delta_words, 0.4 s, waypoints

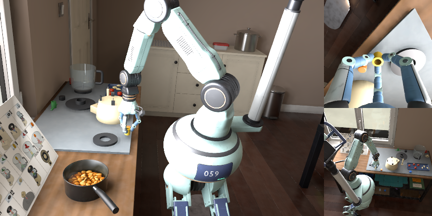R -107 638 1217, -1 100 0, -96 -1 -29, 21, tips 0 -19 146, 16 9 145, -16 9 146. Base. Camera 694, 3 39 92, 100 -9 0

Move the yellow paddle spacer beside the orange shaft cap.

R left 1 down 16 away 21 ccw 3 close 15t500509496i490493495m511493494 B500500500
